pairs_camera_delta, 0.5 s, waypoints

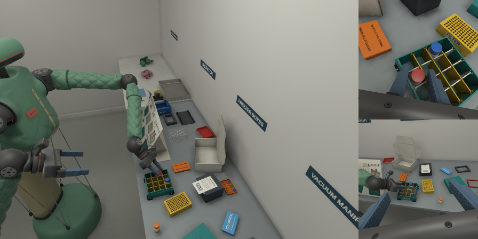R -355 156 785, 80 11 59, 51 39 -77, 110. L -117 300 1246, 64 75 18, -40 53 -75, 33. Base. Camera 1042, 0 -81 -59

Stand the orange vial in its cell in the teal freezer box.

R: position x=+53 y=+40 z=+31 rotation rx=+0.7 ry=+4.1 rz=+7.5 grip=-64 | L: position x=-33 y=-50 z=-18 rotation rx=+0.0 ry=+2.1 rz=+0.6 | base forward=+0 left=+0 turn_left=+0.0
